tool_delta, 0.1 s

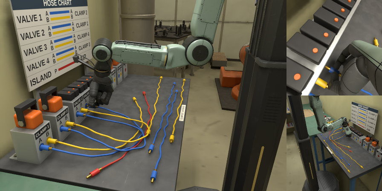R -210 417 849, -29 88 -36, 18 42 89, 0, tips 22 45 127, 24 71 130, 8 53 76, -14 51 68. Base. Camera 462, 0 39 92, 100 0 0

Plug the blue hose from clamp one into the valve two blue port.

R504500501t504519488i504478487m500500500r500500500 B500500500
